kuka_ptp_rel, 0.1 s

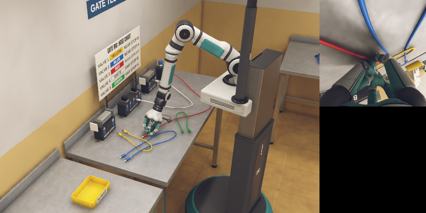R joints -35 51 118 -62 -27 17, 417 373 866, 8 53 -84, 12 83 54, 21, tips 0 23 109, 10 -3 146, -16 -17 83, 4 -7 128, -11 -3 146. Torso joints 812. Base. Camera -714 1765 2131, 51 -69 -52, -80 -60 0

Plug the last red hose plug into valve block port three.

PTP_REL {A1 0.00, A2 -0.03, A3 0.05, A4 0.06, A5 -0.02, A6 -0.07}
GRIP(31.4)
